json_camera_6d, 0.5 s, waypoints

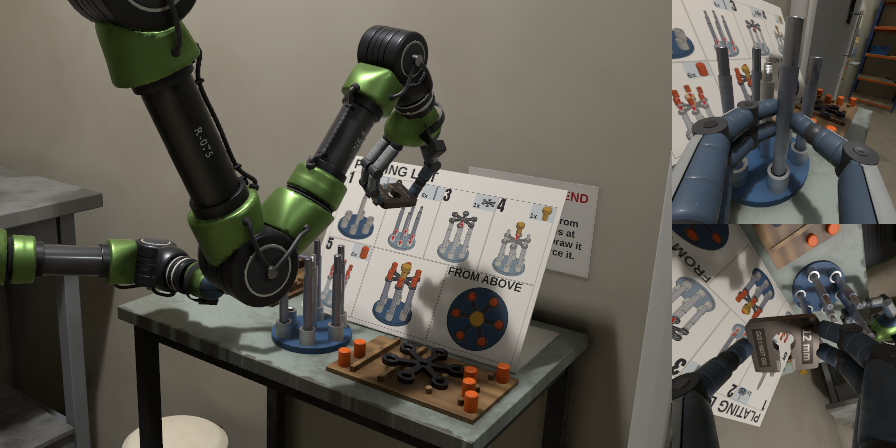R 92 -52 1211, -21 83 51, -87 8 -49, 57, tips 0 -37 145, 12 37 146, -12 37 146. L -91 95 1257, 100 4 -1, -2 28 -96, 8, tips 0 13 144, 12 -12 147, -12 -12 147. Camera 1389, 3 -96 -28
{"right": {"position": [0.092, -0.052, 1.211], "rotation": [0.450, 0.546, -0.707, -0.868, 0.081, -0.489], "gripper": 0.057, "thumb": [0.000, -0.037, 0.145], "index": [0.012, 0.037, 0.146], "middle": [-0.012, 0.037, 0.146]}, "left": {"position": [-0.091, 0.095, 1.257], "rotation": [0.036, -0.959, -0.282, -0.023, 0.282, -0.959], "gripper": 0.008, "thumb": [0.000, 0.013, 0.144], "index": [0.012, -0.012, 0.147], "middle": [-0.012, -0.012, 0.147]}}

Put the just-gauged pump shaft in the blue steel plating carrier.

{"right": {"position": [0.092, -0.053, 1.211], "rotation": [0.450, 0.546, -0.707, -0.868, 0.081, -0.490], "gripper": 0.043, "thumb": [0.000, -0.006, 0.135], "index": [0.012, 0.010, 0.139], "middle": [-0.012, 0.011, 0.140]}, "left": {"position": [-0.092, 0.119, 1.265], "rotation": [0.034, -0.958, -0.283, -0.023, 0.282, -0.959], "gripper": 0.000, "thumb": [0.000, -0.012, 0.131], "index": [0.012, 0.012, 0.134], "middle": [-0.012, 0.012, 0.134]}}
